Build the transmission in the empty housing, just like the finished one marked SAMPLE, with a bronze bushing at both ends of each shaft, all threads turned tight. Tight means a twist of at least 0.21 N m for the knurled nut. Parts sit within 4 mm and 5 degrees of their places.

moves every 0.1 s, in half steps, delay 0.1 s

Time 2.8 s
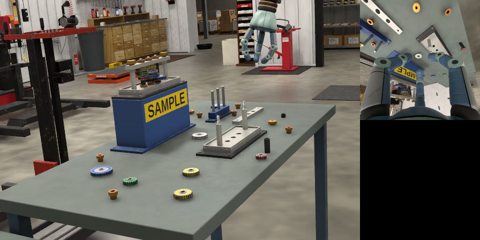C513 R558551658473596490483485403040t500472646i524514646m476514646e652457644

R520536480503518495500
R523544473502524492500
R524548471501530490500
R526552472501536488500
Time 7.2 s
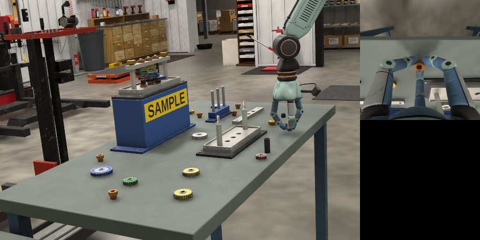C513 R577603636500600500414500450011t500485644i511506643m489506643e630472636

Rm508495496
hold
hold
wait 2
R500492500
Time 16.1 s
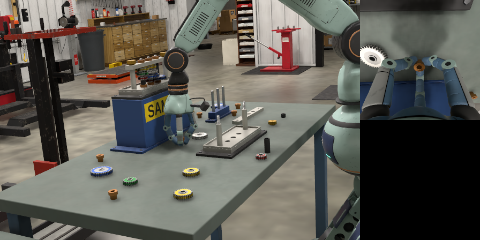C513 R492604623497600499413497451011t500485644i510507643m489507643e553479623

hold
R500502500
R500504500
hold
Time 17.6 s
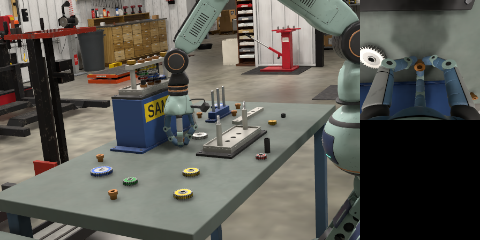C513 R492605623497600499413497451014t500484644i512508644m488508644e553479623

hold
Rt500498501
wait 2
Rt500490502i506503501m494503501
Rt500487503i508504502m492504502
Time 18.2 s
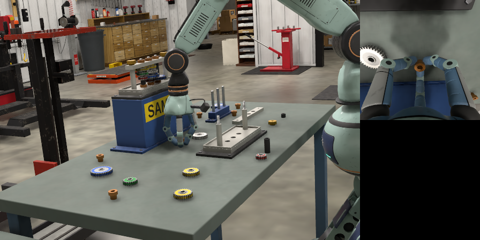C513 R492605623497600499413497451015t500484644i513508643m487508643e553479623

Rt500486503i508504502m492504502
R502502500t500488503i505503502m495503502
R502502500t500489503
Ri502501501m498501501
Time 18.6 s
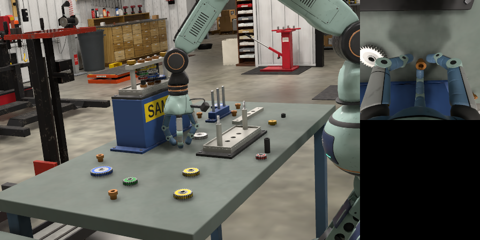C513 R492605623497600499413497451035t500474645i521513646m479513646e553479623

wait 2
Rt500494502
hold
Rt500495502
hold
Rt500496502
R502502500
R502496500t500496502
R500484500t500497502
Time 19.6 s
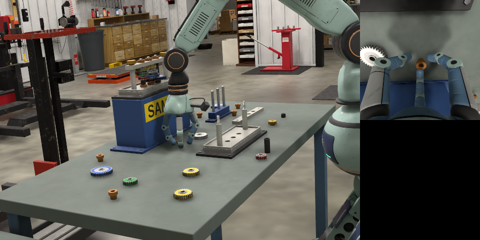C513 R492604624497600499413497451039t500469648i522513646m478513646e553479623

R500472500t500501500
R502466500t500505499
R502464500t500505498
R500468500
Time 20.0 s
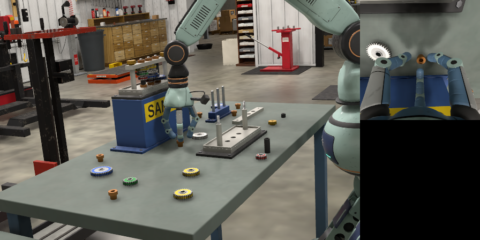C513 R493597624497600499413497451037t500472647i522513646m478513646e557475623

R500476500
R500482500
R500486500
R498480500500500498500
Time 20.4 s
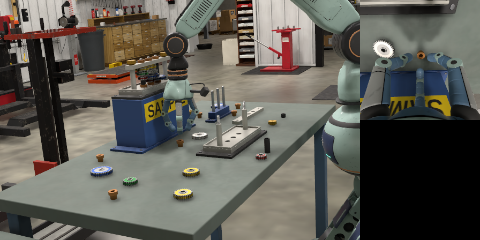C513 R493593624497600499413497451036t500474647i522513646m478513646e559473622

R498470500501500496500
R500470500501500496500
R500476500501500496500
R500486500
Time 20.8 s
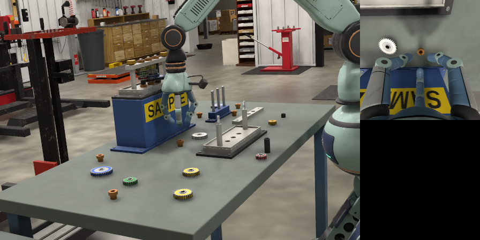C513 R493587624500600500413500451036t500474647i522513646m478513646e560471622

hold
hold
hold
R500502500500496500500t500498500i502501500m498501500
R500504500500492500500
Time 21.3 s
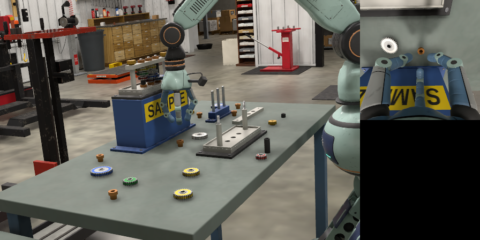C513 R493586624500600500413500451037t500474647i522513646m478513646e561471622

R500506500500486500500t500499500
R500508500500478500500
R500510500500470500500
R500512498500464500500
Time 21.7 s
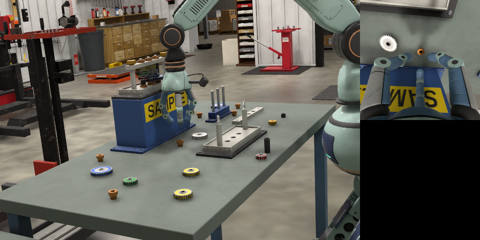C513 R493588624500600500421500439040t500472647i524514646m476514646e560472622

R500512498500462500500
R500510500500464500500
R500510500500468500500
R500512500500474500500
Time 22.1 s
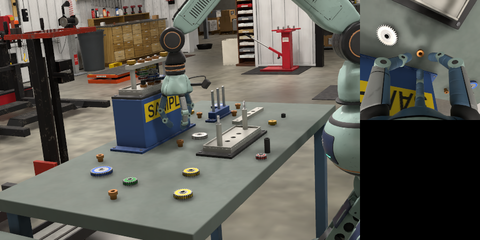C513 R493590623500600500440500420040t500472647i524514646m476514646e559473622

R500514500500484500500
R500514500500492502500
hold
R502502500
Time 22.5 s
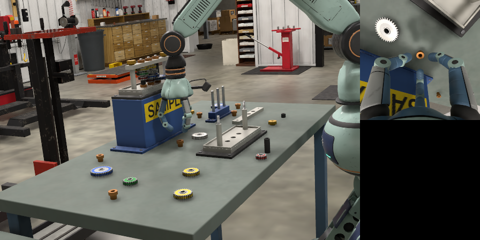C513 R492593623500600500449500414040t500472647i524514646m476514646e558474622

hold
hold
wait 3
R496522499t500505500i496497500m504498500
R494542499
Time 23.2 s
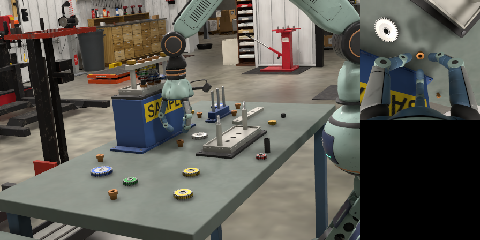C513 R492595623500600500449500414039t500473647i524514646m476514646e557475622

R494544499t500505500m504498500
R496534499t500505500i496498500m504497500
R498522500t500505500i496498500m504497500
R500512500t500505500i496498500m504497500
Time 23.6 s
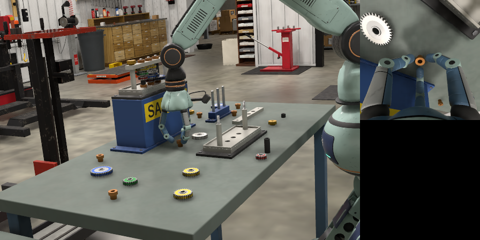C513 R491603623500600500449500414026t500480647i519511647m481511647e553479622

R500506500t500505500i496498500m504498500
Rt500505500i496498500m504498500
Rt500505500i496498500m504498500
Rt500502499i497498499m503498499
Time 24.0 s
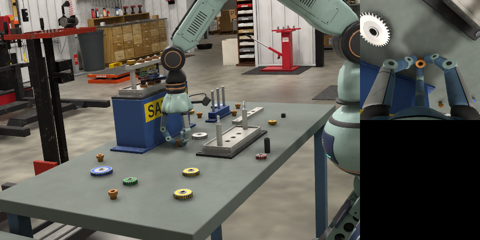C513 R491603623500600500449500414018t500485647i516509647m485509647e552479622

Rt500506496i491495495m509495495
R500500500t500511494i485491491m515491491
Rt500513493i484490490m516491490
R500498500
R500492500i485491491
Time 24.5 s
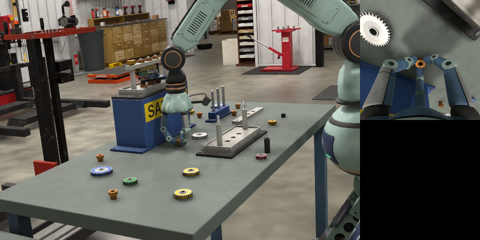C513 R491603623500600500449500414016t500485646i515508646m486508646e553479622

R504482499
R516468494500504498500
R532456490500510498500
R550446484500518500500
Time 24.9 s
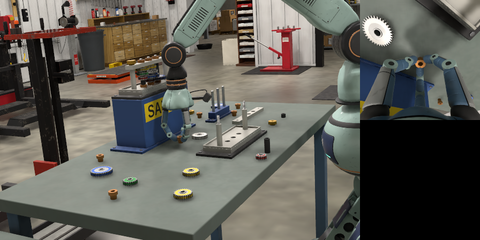C513 R494598622500600500447500415016t500485646i515508646m486508646e557474622

R565440480500526500500
R574440476500534498500
R577446474500538498500
R574460476500536498500
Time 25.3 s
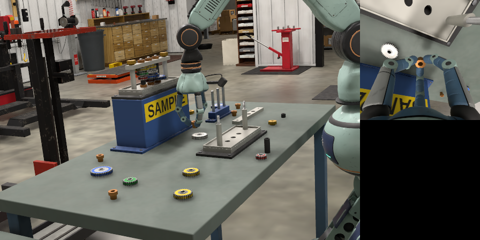C513 R508586618500600500430500428016t500485646i515508646m486508646e572461620

R569478479499534498500
R561504480499528498500
R550526484500520498500
R536542489500512498500
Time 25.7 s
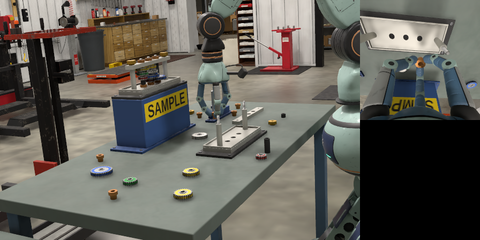C513 R523583613500600500416500446016t500485646i515508646m486508646e580457618

R523548491498506500500
R511540497m514491492
R504526501500500500500
R500512500
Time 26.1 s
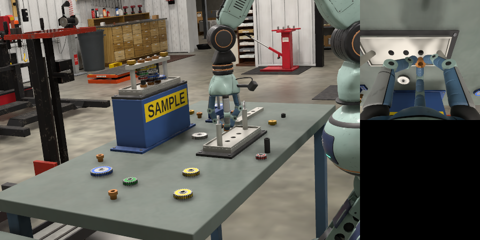C513 R527592611500600500414500450016t500485646i515508646m486508646e576459618

hold
hold
hold
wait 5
R500506498
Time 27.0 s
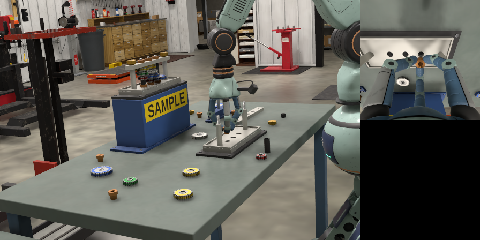C513 R527593611500600500414500450016t500485646i515508646m486508646e576459618

R501512496
R501518496
R500520498
R502520499
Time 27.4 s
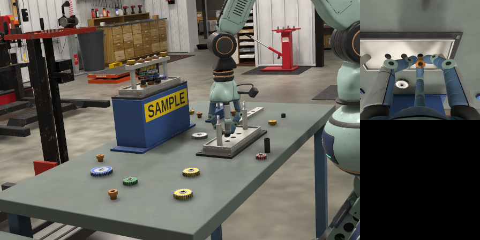C513 R527597611500600500414500450016t500485646i515508646m486508646e573461617

R502518500
R500514500
R500512500
hold
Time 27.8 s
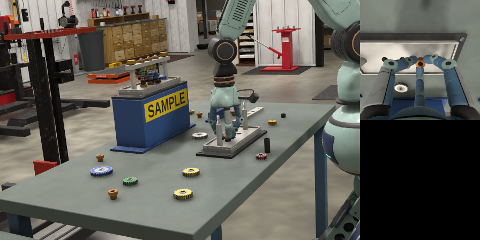C513 R527600611500600500414500450016t500485646i515508646m486508646e570463617

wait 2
Rt500506497i492495496m507495496
R500498500t500499500i499500500m501500500
R500490500t500498500i502501500m498501500
R500480500t500496500i504502500m497502500
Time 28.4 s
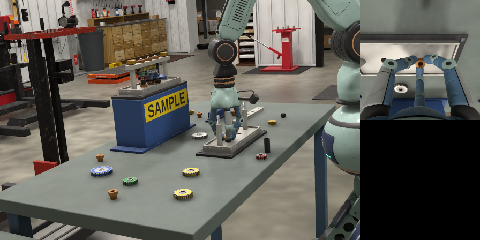C513 R527600611500600500414500450018t500484646i515509646m485508646e571462617

R500464500t500489500i509505500m491505500
R500448502t500489500i509505500m492505500
R498444508500502500500t500493500i505503500
R497450518500504500500
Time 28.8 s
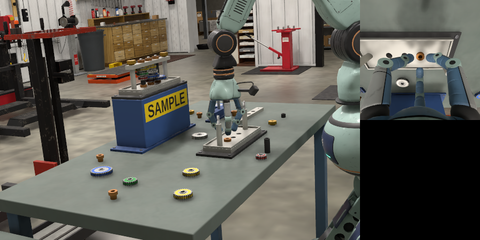C513 R527591611500600500414500450037t500473646i523513646m477513646e579458618

R495460542500508500500
R493468568500512498500
R491470591500518498500
R492470605500524500500
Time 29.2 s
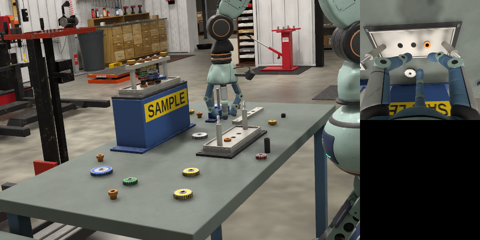C513 R526582622500600500410500456040t500472646i524514646m476514646e584455623

R493472616502528500500
R494474620502532500500
R494476618502536500500
R494478620502538499500
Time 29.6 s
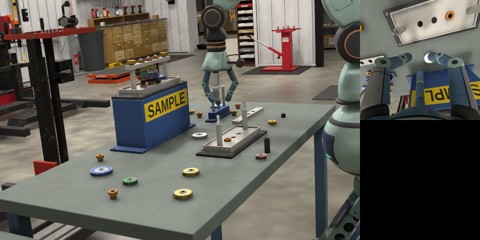C513 R525576647500600499403499477040t500472646i524514646m476514646e585455630

R494482622502540499500
R492488622502538499500
R489494623502538500500
R485500622502538500500
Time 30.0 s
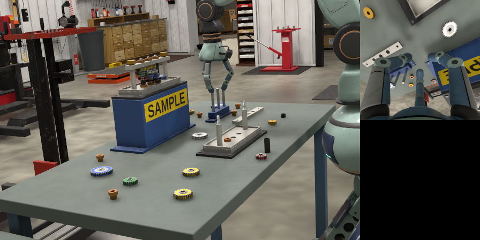C513 R523572674500600499400500506040t500472646i524514646m476514646e582458640

R480510617502534500500
R478520612502530499500
R474528594502524499500
R470536577502518500500
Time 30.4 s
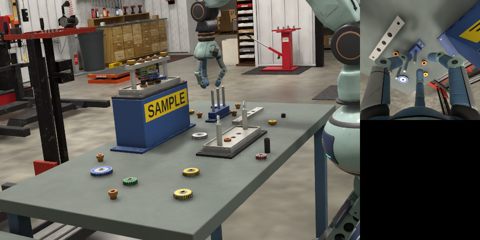C513 R519575698501600499405501530040t500472646i524514646m476514646e574468653

R462546560501514502500
R455556546502510500500
R465560532502506500500
R480558520
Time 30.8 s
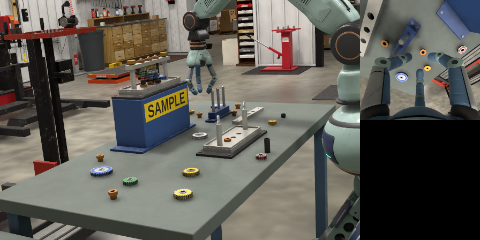C513 R511585711501600499408501539040t500472646i524514646m476514646e565480662

R494544509501502502500
R500528502
R500514498
hold
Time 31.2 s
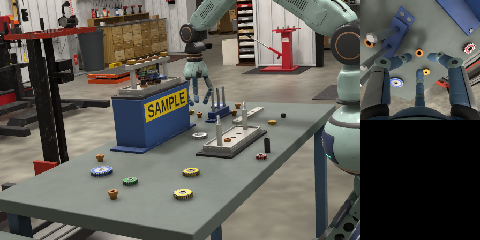C513 R510593713500600500409500541040t500472646i524514646m476514646e563484664

hold
hold
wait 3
R502520499t500504500i496498500m504498500
R504540499
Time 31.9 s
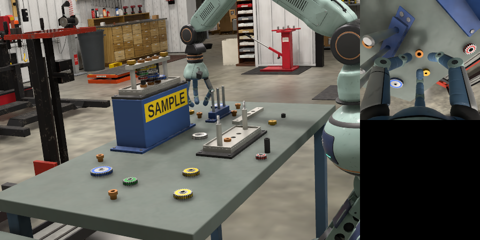C513 R510594713500600500409500540039t500472646i524514646m476514646e563484664

R502542499t500504500i496498500
R500532498t500504500i496498500m504498500
R500522498t500504500i496498500m504498500
R500512498t500504500i496498500m504498500
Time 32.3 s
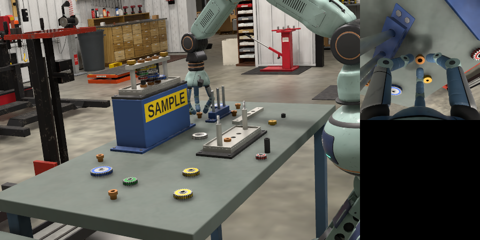C513 R510602712500600500409500540029t500478646i519511646m480511646e561488666

R500506500t500504500i496498500m504498500
R500502500t500504500i496498500m504498500
Rt500504500i496498500m504498500
Rt500499500i500499500m504497500
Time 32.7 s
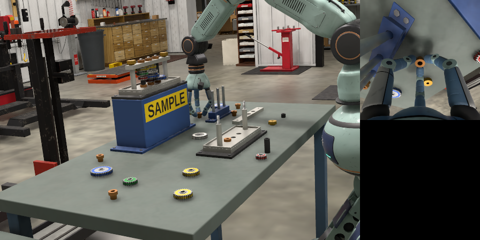C513 R510603712500600500409500540019t500483647i515509647m485509647e561488666

Rt500502499i496497498m504497498
Rt500508496i490494494m510494494
Rt500512495i485492492m513493492
R500498500t500509496i489494494m510495495
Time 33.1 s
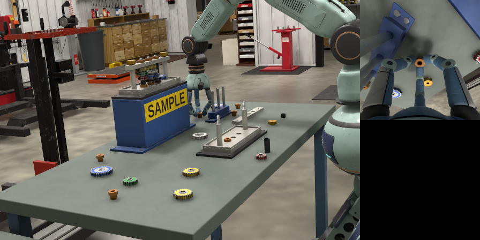C513 R510603712500600500409500540016t500483646i514508646m487508646e561488666

R500490500m509495495
R500480500
R500460500
R500440498
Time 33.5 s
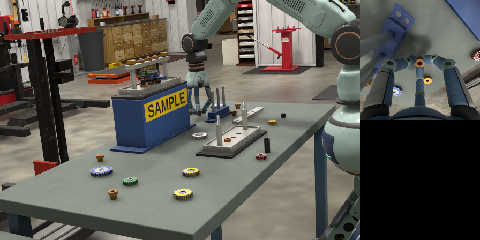C513 R510598712500600500409500540017t500483646i514508646m486508646e562485665

R504428491500498498500
R510424478500496498500
R519424451500490500500t500509496i489493494m511494494
R528430424498482500500t500510495i487492493m512493493
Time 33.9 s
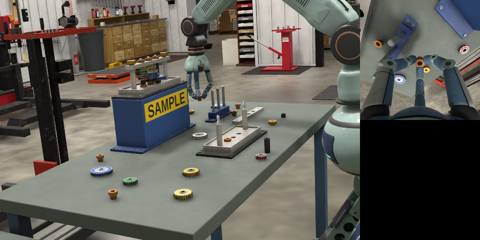C513 R512582707500600501407500537016t500483646i514508646m486508646e568475658

R535444404498474500500t500511494i486492492m513493492
R536460392498468500500t500512494i485491491m514492492
R536476385500462498500
R534488383499458498500
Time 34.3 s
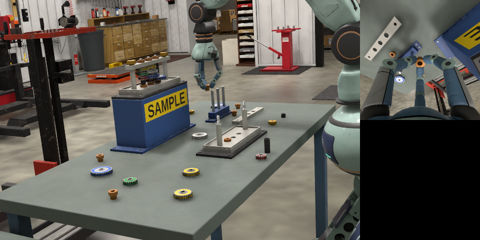C513 R520573684500600501401500514016t500484646i514508646m487508646e578461643

R532500384498458500500
R529508388498458500500
R527518385499456498500
R523526384498458500500
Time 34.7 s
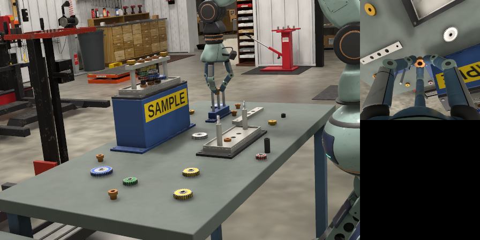C513 R527575659500600501402500482016t500484646i514508646m487508646e586455632

R522534384498458500500
R519540385498462500500
R516546390498468500500
R512548404498474500500
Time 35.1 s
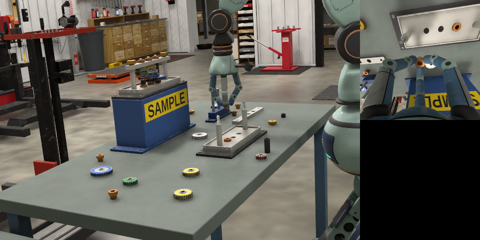C513 R531583635500600501410501455016t500484646i514508646m487508646e585454625

R510546422498482500500
R507540442498488500500
R504528462
R502518478498496500500
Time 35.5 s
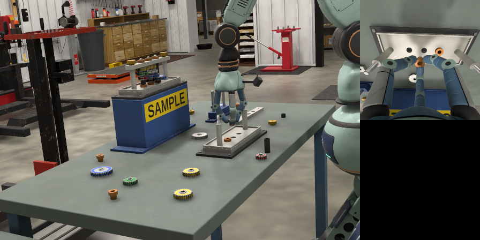C513 R532591621500600501415501447016t500484646i514508646m487508646e580457621

R501508490
hold
hold
R500500500
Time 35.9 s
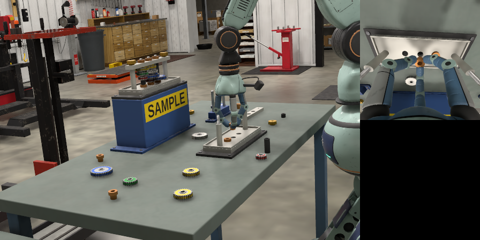C513 R532592620501600500416501446016t500484646i514508646m487508646e579457621

hold
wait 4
R500508500
R499516498
R499520498
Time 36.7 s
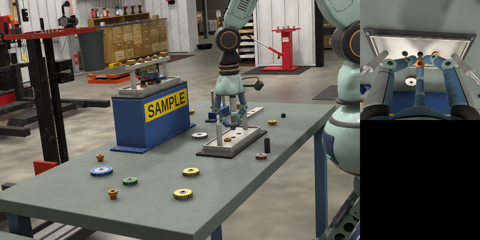C513 R532594620501600500416501446016t500484646i514508646m487508646e577458621

R498522500
R500522500
R500518500
R500514500
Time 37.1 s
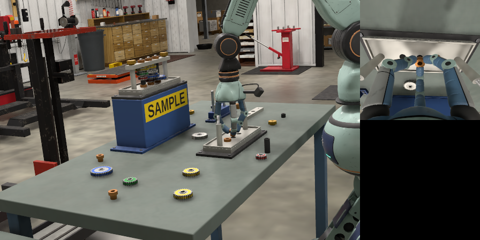C513 R532598620501600500416501446016t500484646i514508646m487508646e574461621

R502512500
hold
R500502500
hold
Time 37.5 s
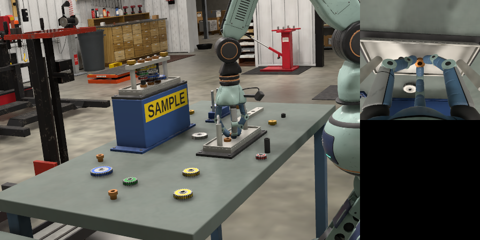C513 R532600620501600500416501446016t500484646i514508646m487508646e572461621

hold
Rt500506497i492495496m507496496
R500498500t500501500i499500500m501500500
R500490500t500498500i502501500m498501500
R500480500t500496500i503502500m497502500
R501460504t500490500i509505500m491505500
